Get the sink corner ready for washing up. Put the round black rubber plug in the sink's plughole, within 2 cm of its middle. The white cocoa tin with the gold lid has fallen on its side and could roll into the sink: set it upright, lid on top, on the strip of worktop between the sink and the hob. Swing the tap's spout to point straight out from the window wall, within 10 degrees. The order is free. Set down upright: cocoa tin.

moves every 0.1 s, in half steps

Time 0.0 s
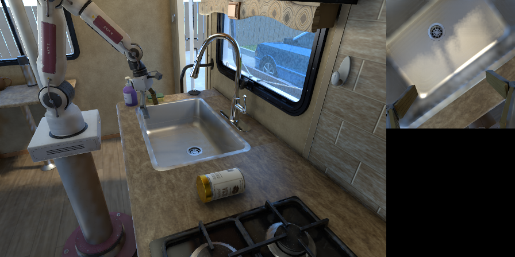C530 R447620497518598498489500401144

R500500500500500500497
R504494502499500498500
R509484506499502496491
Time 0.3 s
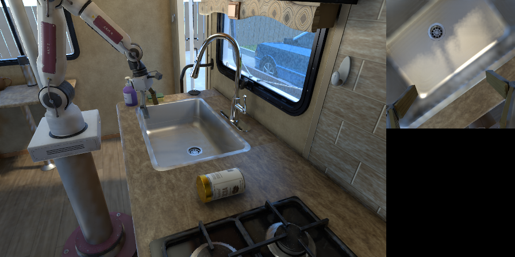C530 R447619497518598498489500401144

R522466514499502491500
R536444523498504487491
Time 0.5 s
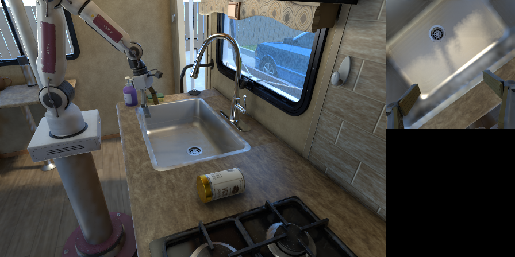C530 R449617498520598498488500401135

R551422533496504481500
R559404541495506476492
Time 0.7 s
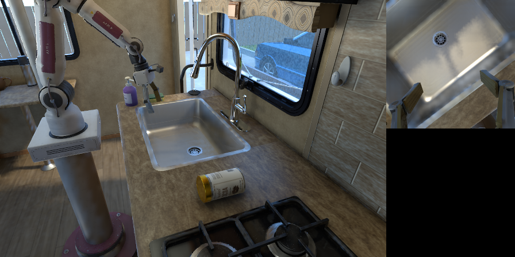C530 R452612500524597497487500401126

R567392545495508472500
R569386549493508470491
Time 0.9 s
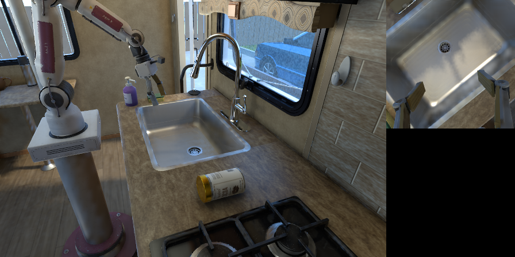C530 R458603504531595495485499401117

R571386547493508470500
R571386547493508470491
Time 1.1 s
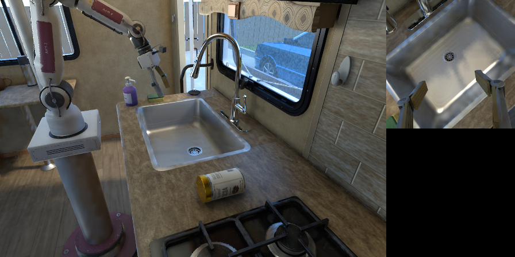C530 R463594508539592492483499402108

R573386546495508469500
R573386546495508469491
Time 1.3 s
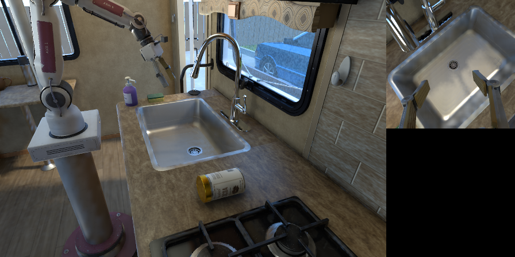C530 R469584512546588489480498402098

R574388545494508467500
R574388545494508467490
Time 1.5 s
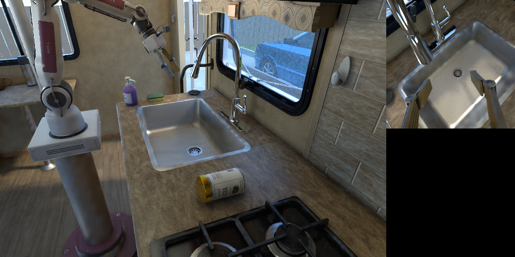C530 R474577514552585488479499402089

R576390541493510466500
R580390539493510466492
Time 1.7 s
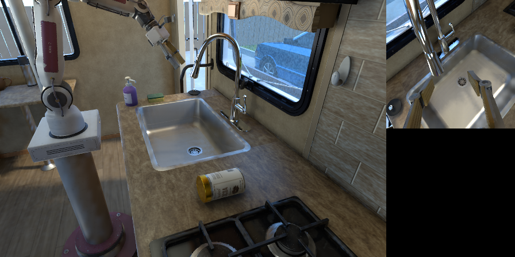C530 R482565519560578484475499403078

R582398532492510464500
R579410524491510467496
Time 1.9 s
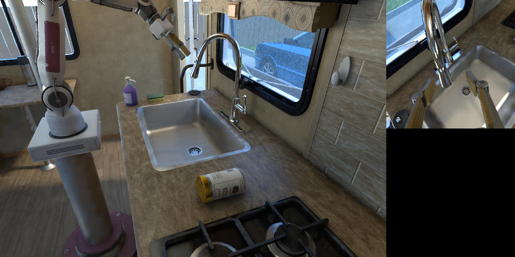C530 R488557522567571480472499404070

R568430515492508471500
R553450509495506479500
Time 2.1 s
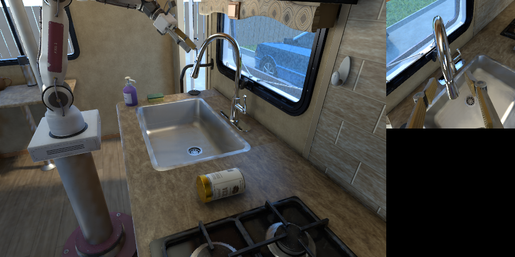C530 R494550524572565476469500405065

R532472504497504485500
R518486502
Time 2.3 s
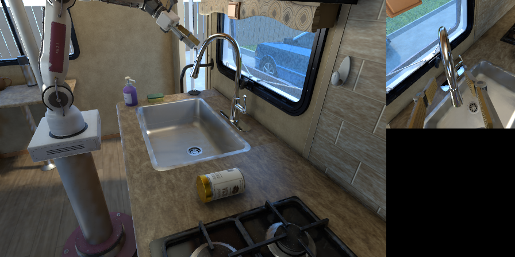C530 R498547524575561475468500405065

hold
hold
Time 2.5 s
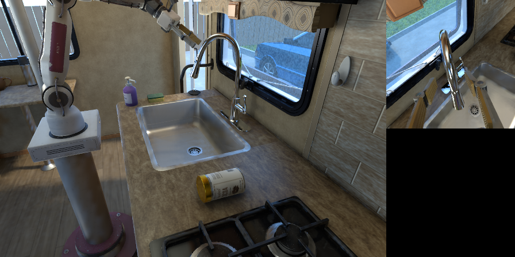C530 R499546524576560474468500405065

hold
R500502500500500500497
R505506497
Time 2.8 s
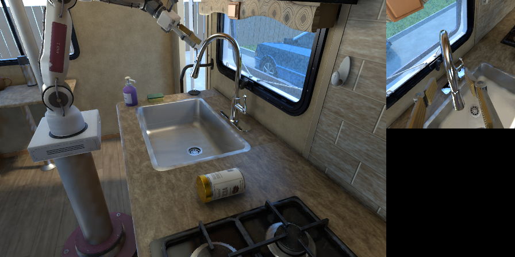C530 R499546524576560474468500405065

R514514495500500500488
R526524491
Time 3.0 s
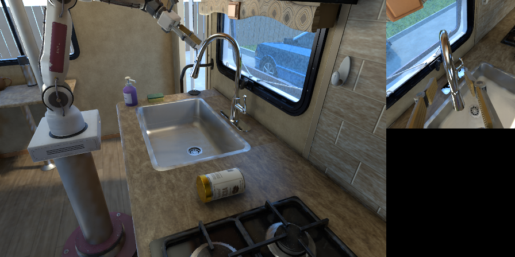C530 R499547524576560474468500405056

R535530490500500500489
R538532488
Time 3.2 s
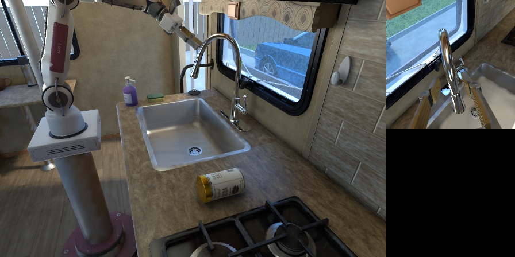C530 R502549523576560474468500405045

R536530489500500500497
R529524489
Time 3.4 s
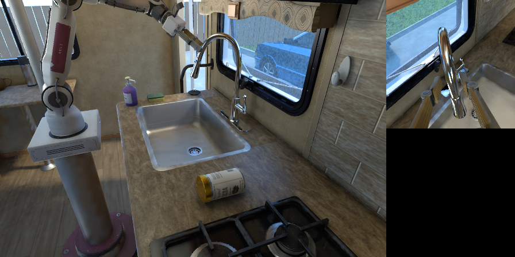C530 R505552522576560474468500405042

R521516492
R512510496
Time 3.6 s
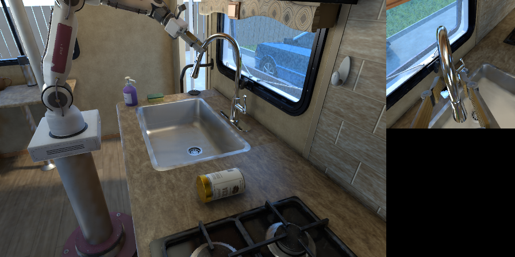C530 R507554521576560474468500405042

hold
hold
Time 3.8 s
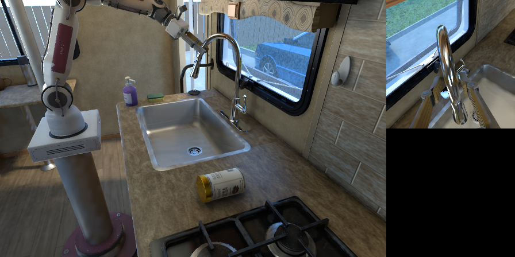C530 R508554521576560474468500405042

R500500500500500500478
hold
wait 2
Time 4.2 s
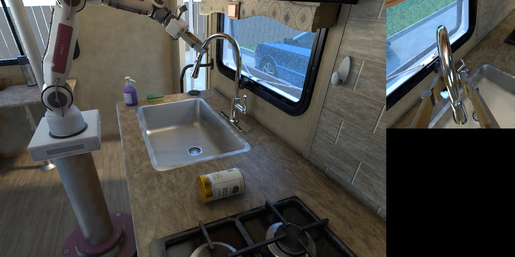C530 R508554521576560474468500405042

hold
hold
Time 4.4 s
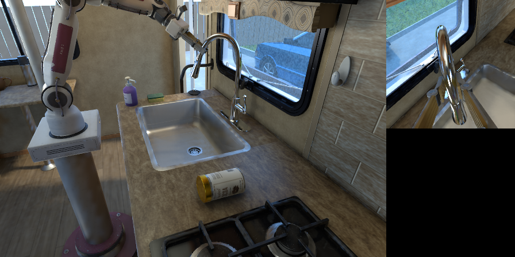C530 R508554521576560474468500405023

R499500498
R497500492500496500500
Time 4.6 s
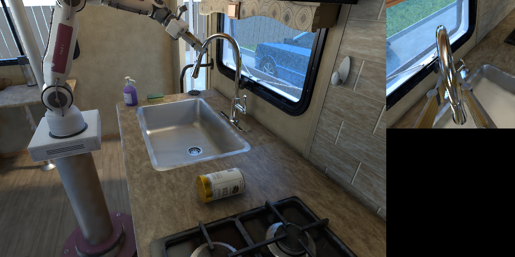C530 R508554521576560474468500405023

R496500484498494501495
R491500467497488500500
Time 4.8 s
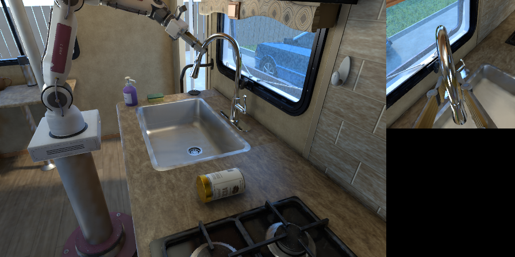C530 R508554520576560476470500405023

R491500453494484499500
R491500433490478497500
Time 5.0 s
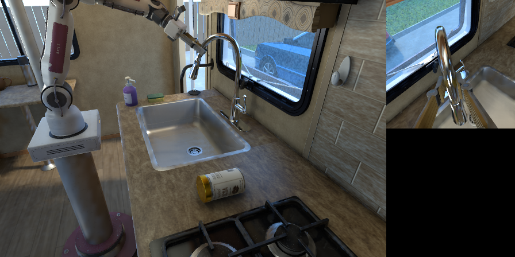C530 R507554516578559480475499403023

R493500421488476497500
R500500414486476498500
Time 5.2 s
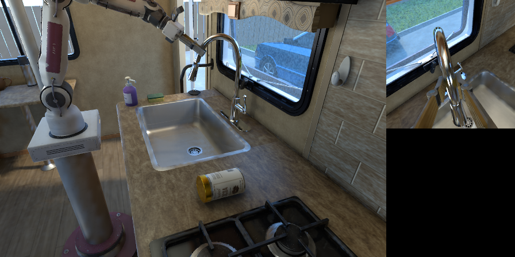C530 R506554510580557484483495402023

R504500413484480499500
R509500417484484499500
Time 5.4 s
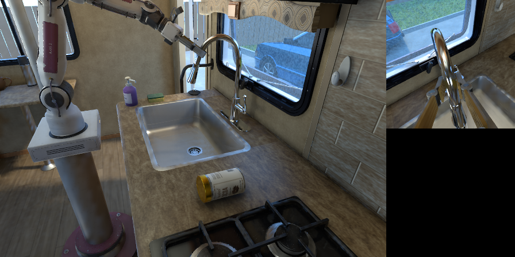C530 R506554503582556487490491401024

R512498427486488498500
R512498445489492498500
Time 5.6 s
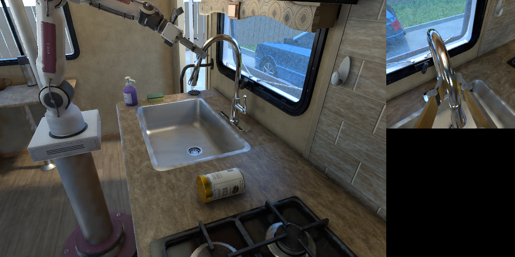C530 R507554497583555488495486401024

R509498461492496499530
R505498477
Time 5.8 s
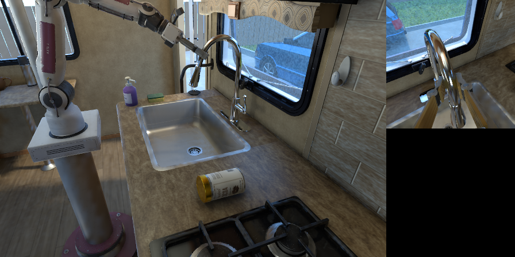C530 R508554495583555488496484401024

hold
hold
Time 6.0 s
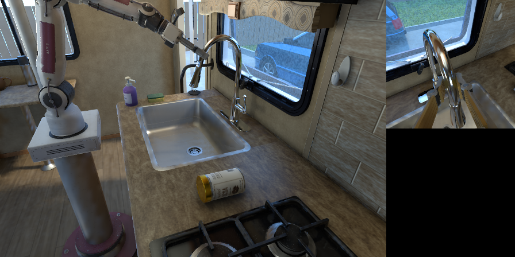C530 R508554493583554488497483401025

hold
hold
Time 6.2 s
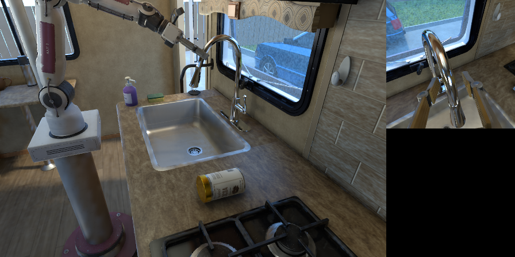C530 R508554493583554487496483401054

hold
hold
hold
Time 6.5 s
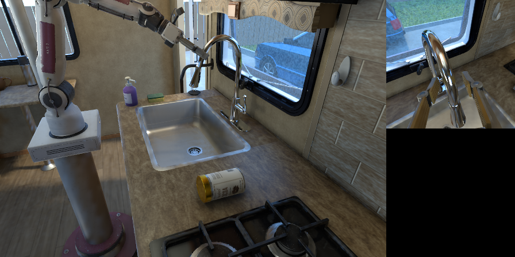C530 R508554493583554487495484401054

hold
R490494503
R477488506
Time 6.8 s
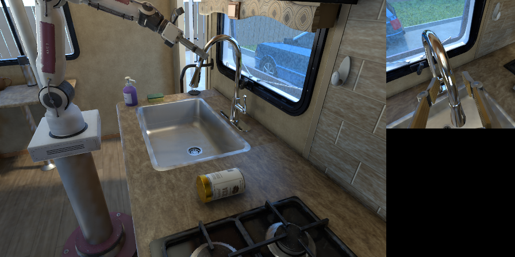C530 R508554493583554487495484401054

R456478514
R437476525500498503500
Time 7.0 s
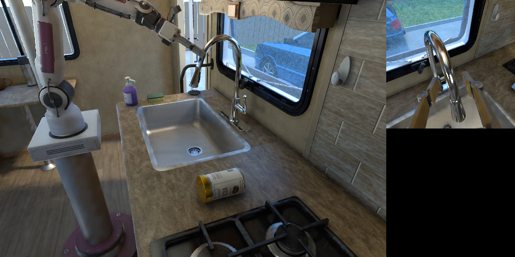C530 R505553494583554487495484401054

R421480544502494506500
R413494565501490509500
